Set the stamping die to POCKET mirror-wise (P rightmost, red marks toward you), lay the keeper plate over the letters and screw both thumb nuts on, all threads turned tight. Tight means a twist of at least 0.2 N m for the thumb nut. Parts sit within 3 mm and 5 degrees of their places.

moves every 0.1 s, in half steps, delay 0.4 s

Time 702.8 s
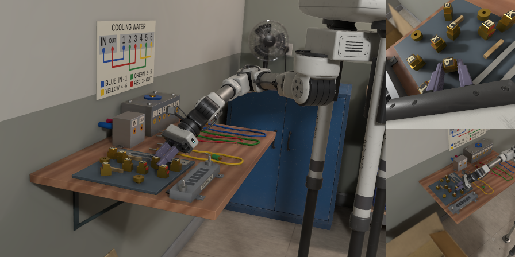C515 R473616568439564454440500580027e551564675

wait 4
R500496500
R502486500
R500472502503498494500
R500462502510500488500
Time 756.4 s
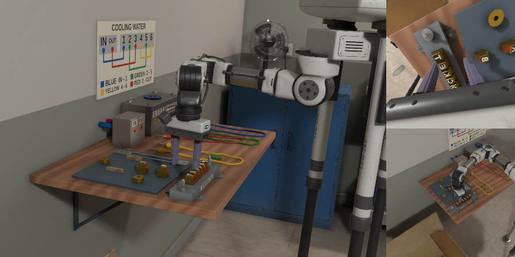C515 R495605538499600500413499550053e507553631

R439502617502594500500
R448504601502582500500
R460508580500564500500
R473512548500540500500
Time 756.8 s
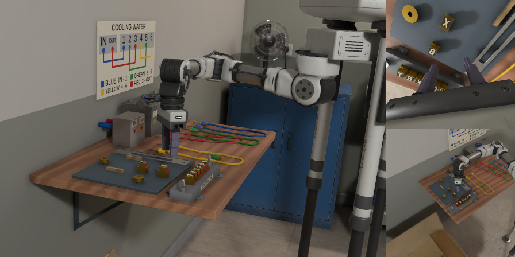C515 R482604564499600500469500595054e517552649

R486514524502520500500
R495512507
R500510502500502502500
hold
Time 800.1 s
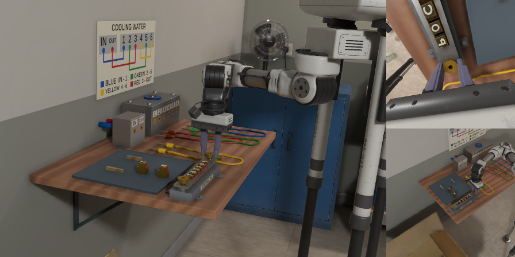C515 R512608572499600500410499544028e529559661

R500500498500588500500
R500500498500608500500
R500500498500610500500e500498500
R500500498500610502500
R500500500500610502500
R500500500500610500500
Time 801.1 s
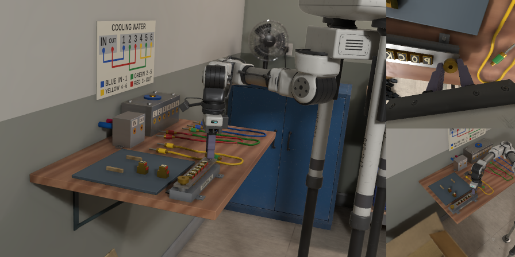C515 R512608572499600500504500600028e529557662

R500500500502610500500
R500500500502610500500e496496497
R500500500502610500500
R502500500500610500500
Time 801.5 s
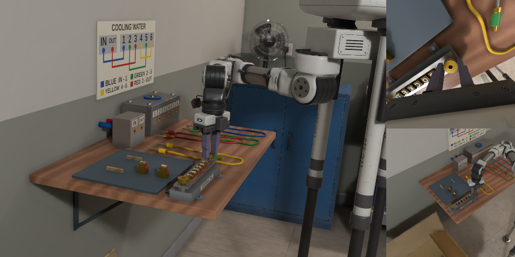C515 R512608572499600500573501568028e529555662

R502500500500610500500
R502500500500610500500
R502500500500612500500
R502500500502612500500e500492502
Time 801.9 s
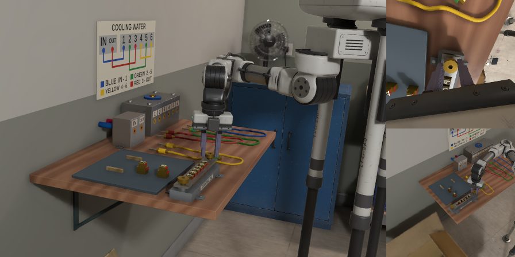C515 R512608572499600501600501497028e529554661

R502500500502610500500
R502500500502610500500
R502500500500610500500
R502500500502610500500e500492500
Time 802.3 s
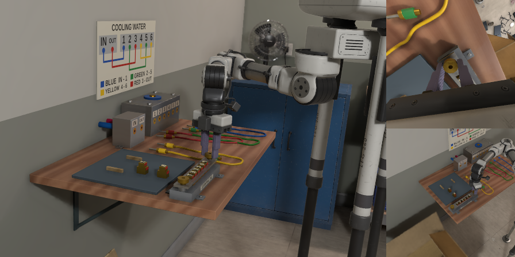C515 R512608572499600501569501428028e529551661

R502500500502610500500
R502500498502610500500
R502500498502610500500
R502500498502610500500e500490502
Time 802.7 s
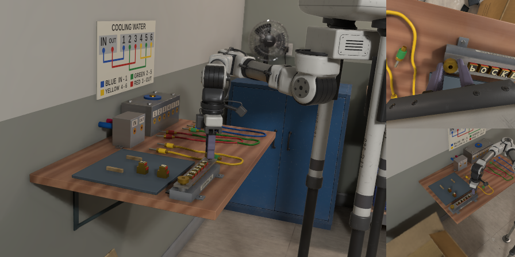C515 R512608572500600500499500400028e529549661

R502500500500606500500
R502500498500584500500
R502502498500556500510
R502502498500528500508
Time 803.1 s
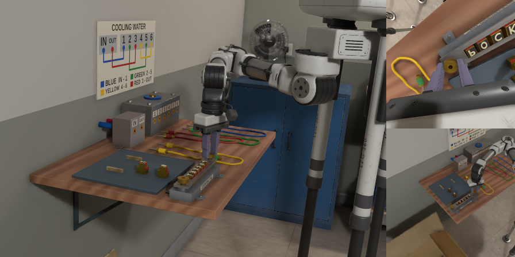C515 R512608572500600501436500423028e530546661

R502502498500504500500
R502500498498456498500
R500500500498412498500
R498500502500388500500
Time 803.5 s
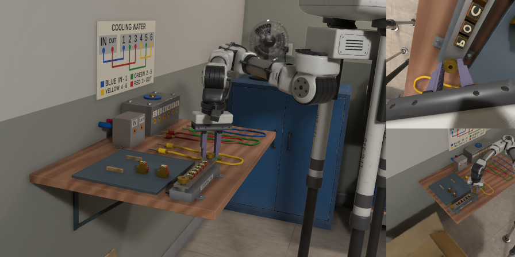C515 R512608572499600500404500472028e530544661

R498500500500382502500e498518502
R500500500500382500500
R500500500500382500500
R500500500500382500500
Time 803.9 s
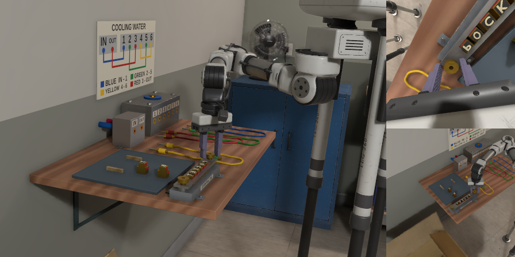C515 R513609572501600500419501441038e530545661

R500500500498382500500
R500500500500382500500
R500500500500382500500e498516500
R500500500500382500500
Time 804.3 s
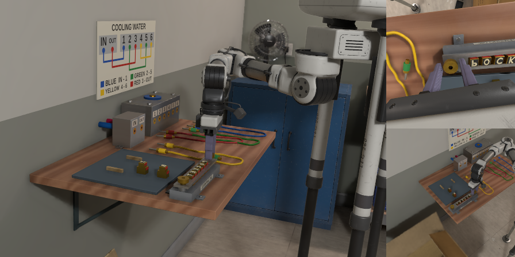C515 R512609572500600501489501401036e529548661

R500500500500382498500
R500500500500382500500
R500500500500382500500
R500500502498382500500
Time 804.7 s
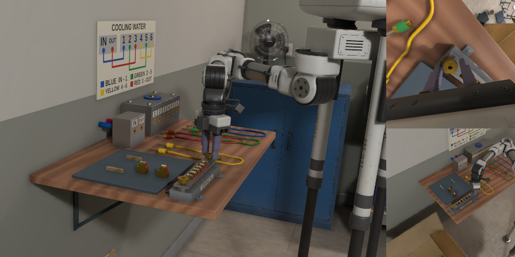C515 R513609571499600501566501425036e529550661

R500500500500382498500e498516500
R500500500500382500500
R498500498500382500500
R500500500500382500500
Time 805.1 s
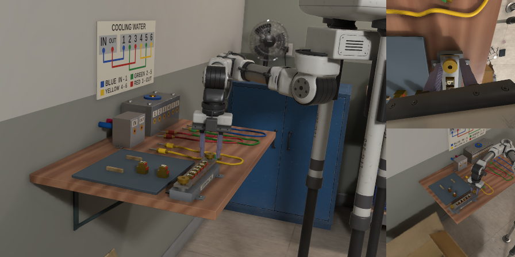C515 R513609572499600501600501499036e529552661

R500500500500388500500
R500500500500414500500
R500500500500444498489
R500500500500470498500
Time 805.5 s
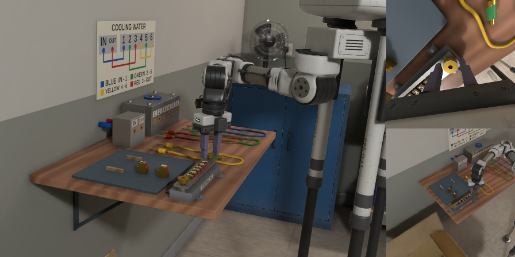C515 R512609571499600501569500573036e529555661

R500500500500496500500
R500500500500544500500e500504500
R500500500500588500500
R500500500500612502500
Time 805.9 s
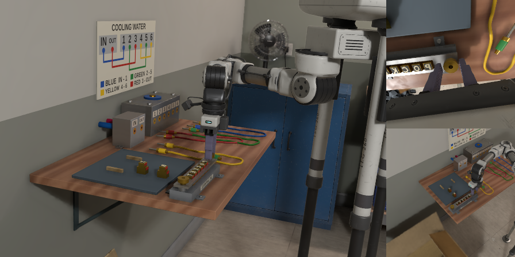C515 R512608571499600501521500598036e529556661

R500500500500618502495
R500500500500618500500e500496500
R500500500500618500500
R500500500500618500500
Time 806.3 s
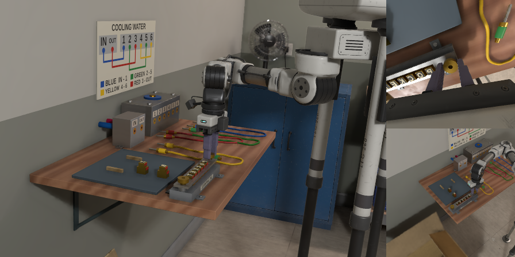C515 R512609572499600501555500583029e529556661

R500500500500618500500
R502500500502618500500e500494502
R502500500502618500500
R502500500502618500500
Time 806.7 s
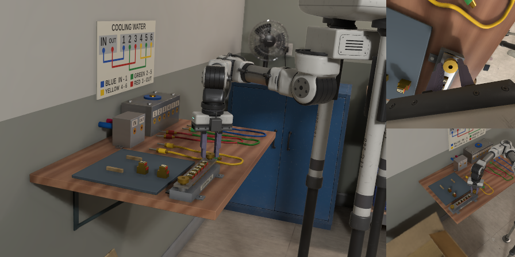C515 R512609571499600501599500515029e529554661

R502500500502618500500
R502500500502618500500e500490500
R502500500502618500500
R502500500502618500500
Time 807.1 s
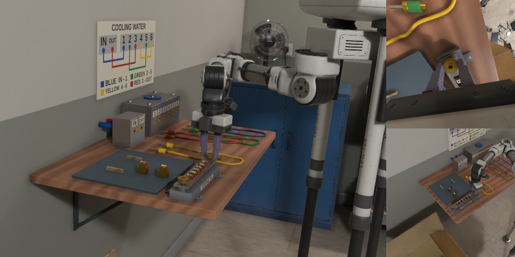C515 R512609571500600501578501437029e529552661

R502500500502618500500e499484496
R502500498502618498500
R502500498502618498500
R502500498502618498500e497488495
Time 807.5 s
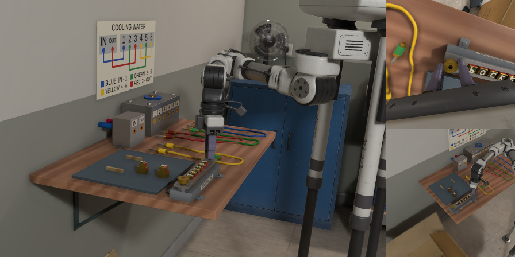C515 R512609572500600500506500400029e530550662

R502500498502612498500
R502500498502586498500
R502500498500556498510
R502500498500530498507
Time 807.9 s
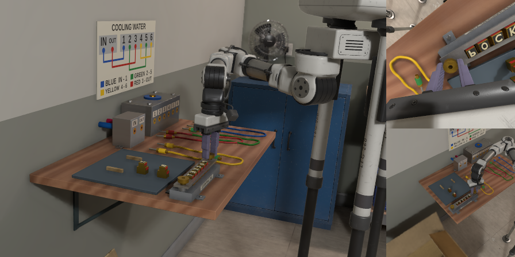C515 R512609572499600500430499428029e530547662

hold
hold
hold
R500500500500500500500
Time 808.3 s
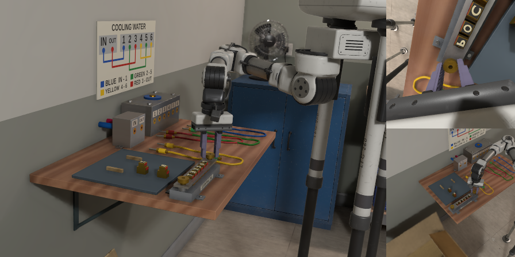C515 R512609572499600500403499475029e530545662

hold
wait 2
R500500500500454500500
R500500500500408500500
R500500500500384500500e498518502
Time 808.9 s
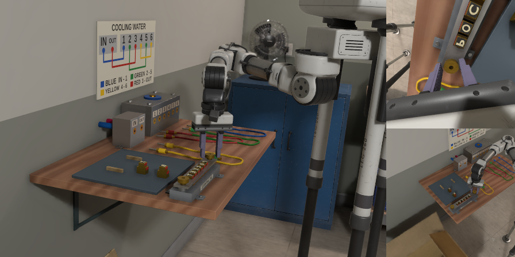C515 R513609571500600500403500477036e530545661

R498500500500382500500
R500500500500382500500
R500500500500382500500
R500500500500382498500e496518499
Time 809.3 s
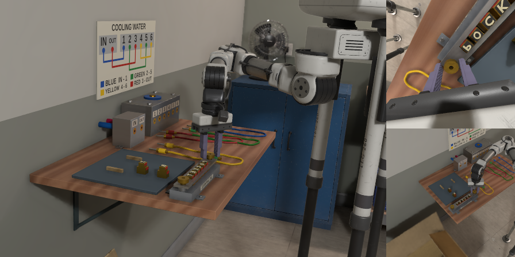C515 R513609572500600500419500441036e530545661

R500500500500382498500
R500500500498382500500
R500500500498382500500
R500500500500382500500
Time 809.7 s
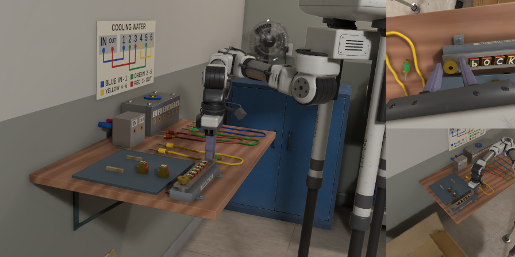C515 R513609572500600501490501401036e529548661

R500500500500382500500
R500500500500382500500
R500500502500382500500
R500500500500382500500e498516498
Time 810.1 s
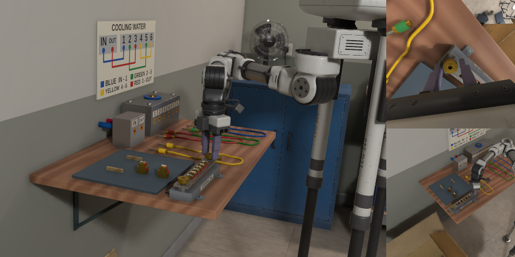C515 R513609572500600501558501419036e529551661

R500500500498382500500
R500500500498382498500
R500500500500382500500
R500500498500382500500
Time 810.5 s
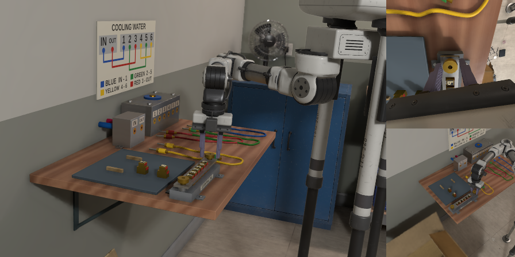C515 R513609572499600501600501499036e529552661

R500500498500388500500
R498500500500414500500
R500500500500444500489
R500500502500472500500
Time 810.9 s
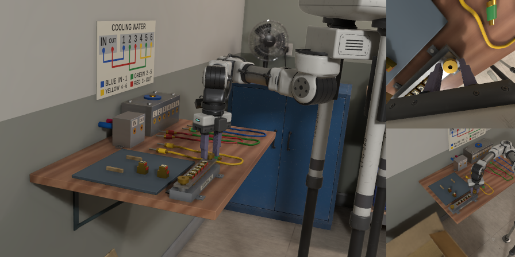C515 R513609572499600500568501573036e529555662

R500500500500496500500
R500500500500542500500e498502500
R500500500500588500500
R500500500500614500500
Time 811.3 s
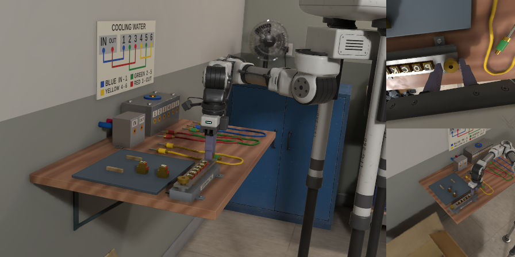C515 R513609571499600500521500598036e529556661

R500500500500618500500e500492500
R500500500500618500500
R500500500500618500500e498498498
R500500500502618500500
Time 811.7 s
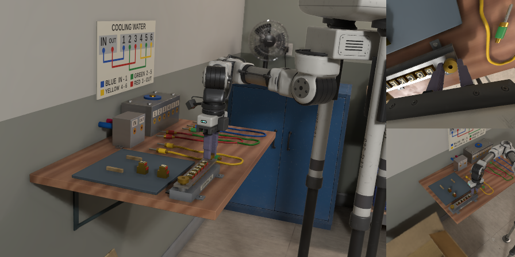C515 R512609572499600500556500583027e529556662

R500500500502618500500
R502500500500618500500
R502500500500618500500
R502500500500618500500
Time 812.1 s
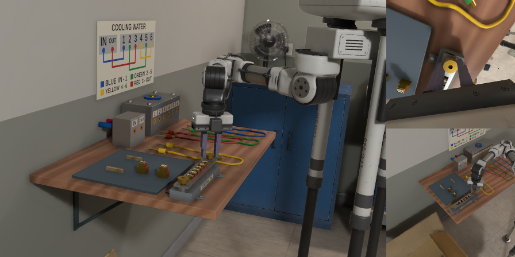C515 R512609571499600501599501515027e529554661

R502500500500618500500e502492500
R502500500500618500500
R502500500500618500500e502492500
R502500500502618500500
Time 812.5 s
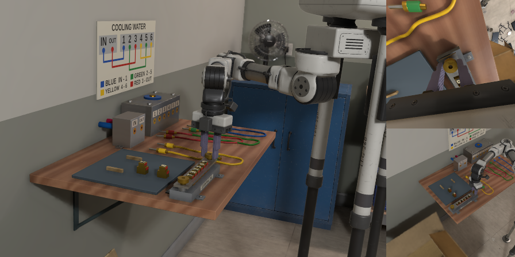C515 R512609571499600501584501446027e529552661

R502500500502618500500e500492502
R502502498500618500500
R502502498500618500500
R502502498500618500500
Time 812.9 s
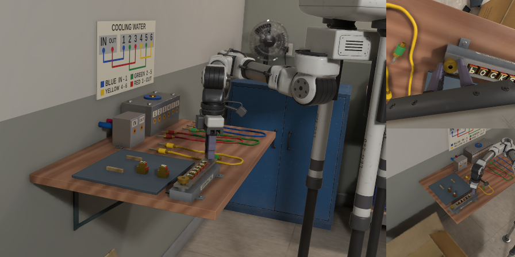C515 R512609572499600500506500400027e529550662

R502502498500612500500e502488500
R502502498500586500500
R502500498500556500509
R502500498500528498500
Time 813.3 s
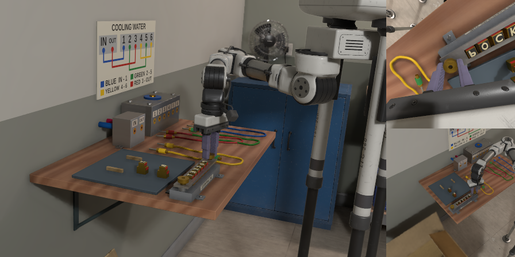C515 R512609572500600500430500428027e530548662

R502500498500504498500
R500500498500458500500
R500500500500412500500
R500500500500388500500e497522504
